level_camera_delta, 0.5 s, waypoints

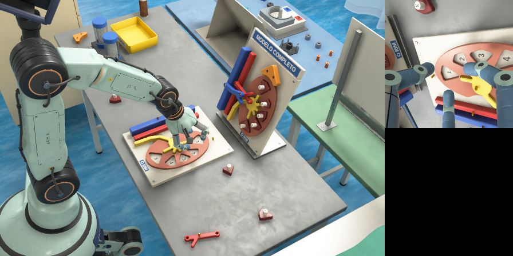R 5 1003 901, 35 92 17, -93 31 21, 47, tips 0 -32 146, 28 16 146, -27 16 147. Base. Camera 1104, 0 73 68, 100 0 0

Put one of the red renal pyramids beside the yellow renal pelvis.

R596509450490521529479t500510499i491495499m511494499 B500500500
